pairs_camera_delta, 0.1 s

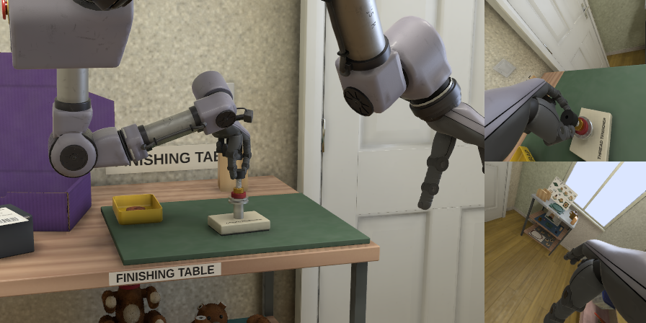R 298 49 1027, 0 98 20, 96 -5 27, 96, tips 15 -12 123, 26 105 124, 5 106 125, -16 106 122, -40 102 103. L -11 22 1756, 0 97 23, -38 21 -90, 12, tips 14 -28 124, 22 -66 125, 5 -44 70, -11 -40 62, -27 -38 56. Base. Camera 524, 0 -98 -20

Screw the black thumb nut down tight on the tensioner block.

R: position x=+0 y=+0 z=+0 | L: position x=+0 y=+1 z=+1 rotation rx=-0.1 ry=+21.2 rz=+3.8 grip=-12 thumb thumb_x=+3 thumb_y=-18 thumb_z=-5 index index_x=-2 index_y=+15 index_z=-5 middle middle_x=+0 middle_y=+0 middle_z=-3 ring ring_x=+0 ring_y=+0 ring_z=-3 little little_x=+0 little_y=+0 little_z=-1 | base forward=+0 left=+0 turn_left=+0.0
